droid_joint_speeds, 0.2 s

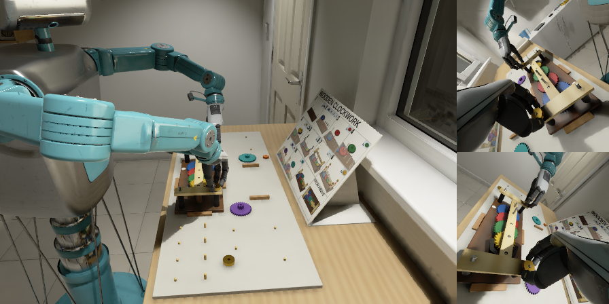R joints 109 45 -120 106 95 -30 -4, 487 -134 93, -1 0 -100, 50 87 0, 19, tips 15 30 124, 24 64 125, 6 64 125. L joints 94 45 -100 94 115 -49 -47, 490 137 93, 0 -1 -100, -10 99 -1, 18, tips 16 -30 124, 24 -63 125, 6 -63 125. Torso joints 322. Base. Camera 480 -863 564, 5 89 -45, 100 -6 -1

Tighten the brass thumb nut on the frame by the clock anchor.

[0.07, 0.00, -0.09, 0.09, -0.28, 0.06, 0.44, 0.96, 0.000, 0.000, 0.000, 0.000, 0.000, 0.000, 0.000, 0.000, 0.000, -0.02, -0.04, 0.04, -0.04, 0.03, -0.10, -0.17, 0.97, 0.000, 0.000, 0.000, 0.000, 0.000, 0.000, 0.000, 0.000, 0.000, 0.000, 0.000, 0.000, 0.00]
